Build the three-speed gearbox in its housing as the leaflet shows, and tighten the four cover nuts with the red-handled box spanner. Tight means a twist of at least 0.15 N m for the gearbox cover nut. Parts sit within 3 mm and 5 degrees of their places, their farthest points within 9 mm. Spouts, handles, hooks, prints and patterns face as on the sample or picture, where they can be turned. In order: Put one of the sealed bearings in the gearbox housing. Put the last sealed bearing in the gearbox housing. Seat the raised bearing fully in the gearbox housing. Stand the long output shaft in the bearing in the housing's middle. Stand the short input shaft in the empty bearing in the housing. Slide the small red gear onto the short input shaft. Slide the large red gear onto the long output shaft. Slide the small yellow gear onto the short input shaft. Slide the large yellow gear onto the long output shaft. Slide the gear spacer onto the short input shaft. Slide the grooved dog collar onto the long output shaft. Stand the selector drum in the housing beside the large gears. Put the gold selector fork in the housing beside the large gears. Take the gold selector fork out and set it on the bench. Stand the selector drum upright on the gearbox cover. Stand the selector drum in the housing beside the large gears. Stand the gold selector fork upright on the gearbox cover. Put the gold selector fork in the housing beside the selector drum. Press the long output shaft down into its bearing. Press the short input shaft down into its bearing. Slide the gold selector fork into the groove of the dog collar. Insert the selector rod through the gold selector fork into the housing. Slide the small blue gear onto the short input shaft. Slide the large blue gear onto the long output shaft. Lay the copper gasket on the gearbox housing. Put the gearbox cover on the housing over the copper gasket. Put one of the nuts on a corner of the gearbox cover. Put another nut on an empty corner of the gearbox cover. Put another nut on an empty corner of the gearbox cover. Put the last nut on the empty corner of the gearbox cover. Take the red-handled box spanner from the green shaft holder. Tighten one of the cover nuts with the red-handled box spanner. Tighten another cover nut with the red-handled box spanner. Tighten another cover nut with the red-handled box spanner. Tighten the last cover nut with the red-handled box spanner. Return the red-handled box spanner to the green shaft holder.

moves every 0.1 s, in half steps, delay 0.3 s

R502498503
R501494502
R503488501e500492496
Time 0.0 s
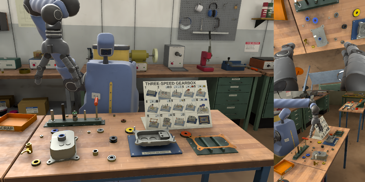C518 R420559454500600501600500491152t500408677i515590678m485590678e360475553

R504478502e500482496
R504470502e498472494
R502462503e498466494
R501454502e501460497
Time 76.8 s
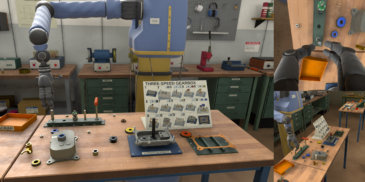C518 R385606507507599491516490402026t500475676i515524678m485523678e349479611

R502518503
R501532502
R501542502
R501548502e506508480
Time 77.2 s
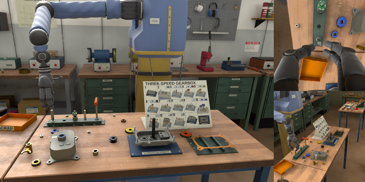C518 R385608507507599492516491402026t500475676i515524678m485523678e349479610

R502546503
R504528502
R502512503
hold
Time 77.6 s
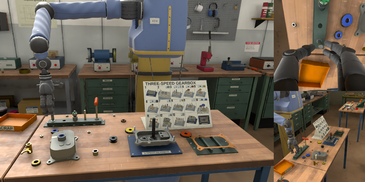C518 R384618507507599492516491402026t500475676i515524678m485523678e350481607

hold
hold
hold
Rt500505500i500495500m500496500
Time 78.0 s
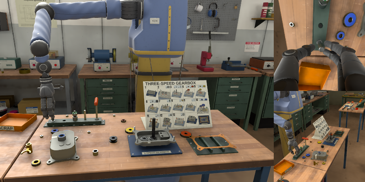C518 R385621507507599492516491402026t500475676i515524678m485523678e351482605

hold
Ri500494499
Rt500505500i500494499m500496500
Ri500495500m500496500
Rt500505500i500496500m500496500
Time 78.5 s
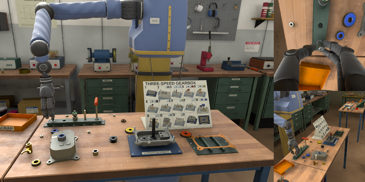C518 R385621507507599492516491402018t500479676i515520678m485520678e351482605

Rt500505500i500496500m500496500
Rt500502500i500501500m500496500
Rt500499500m500496501
Rm500496501
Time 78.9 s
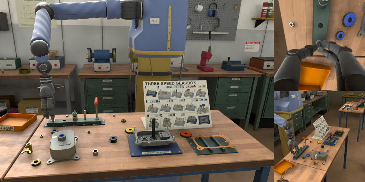C518 R385621507507599492516491402009t500484677i515516678m485516678e351481606

Rm500495500
Rt500501499i500499499m500499499
Rt500508497i500493498m500495497
Rt500514495i500489496m500492496
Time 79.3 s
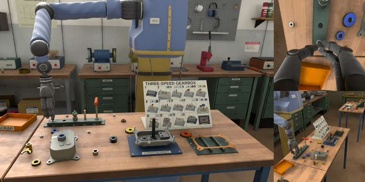C518 R385621507507599492516491402008t500484677i515517678m485511679e351481606

Rt500513495i500489496m500492496
Ri500488495
Ri500486495m500496499
Rt500511495
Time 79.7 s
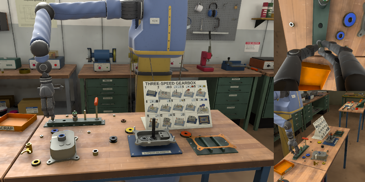C518 R385621507507599492516491402000t500488675i515516678m485505675e351482606

Rm500497499
Rt500512495i500485495m500497499
Ri500485494
Ri500484494m500496499
Rt500513494m500496498
Ri500483493m500495498
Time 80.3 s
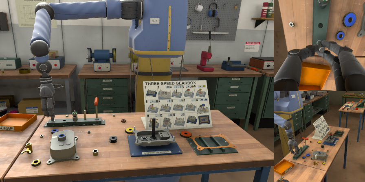C518 R385621507507599492516491402000t500488675i515517678m485502675e351482606

Rt500514494
R501492502i500482493
R501482502
R506472501t500515493i500481492m500495497
R510462501m500494497
R531458492
R565460479
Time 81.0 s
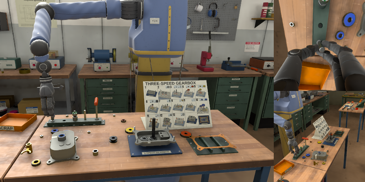C518 R384620507507599492516491402000t500489676i515517678m485501675e351481606

R595466467
R613470461500502500500e521506434
R619476459e528508422
R617480460e532510420
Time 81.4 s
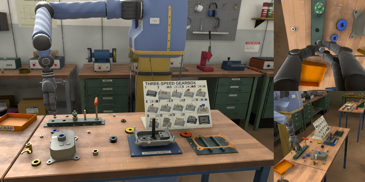C518 R391612505507599492516491402000t500489676i515516678m485500674e351480604

R622482460e537510414
R620484461e542510414
R619484459e546512413
R619486459e552514411
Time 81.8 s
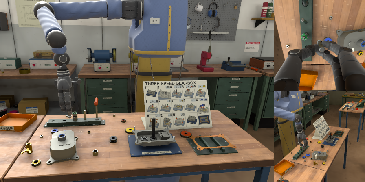C518 R416608495507599492515491402000t500489676i515516678m485500674e357482589

R622488460e558514410
R622490460e562514412
R619492459499502498500e568512413
R619492459
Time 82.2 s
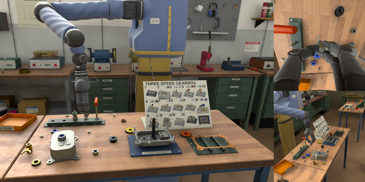C518 R441605486507599492515491402000t500489676i515516678m485500674e367484569

R620492458
R622494460498500501500
R619496459e586512423
R622498460e593508423
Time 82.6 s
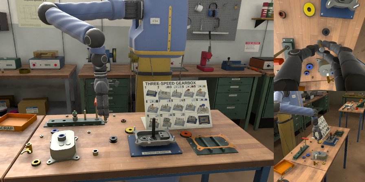C518 R467604477507599492514491401000t500489676i515516678m485500674e381486550

R614502462e589514435
R604508466e585516443
R579518475
R542532487
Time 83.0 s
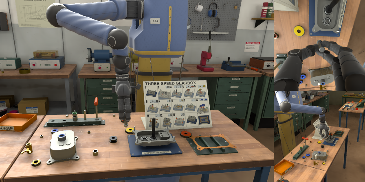C518 R493604467506599492514491401000t500489676i515516678m485500674e401489532

R514532496
R502526503i500480491
R502510503
R501502502
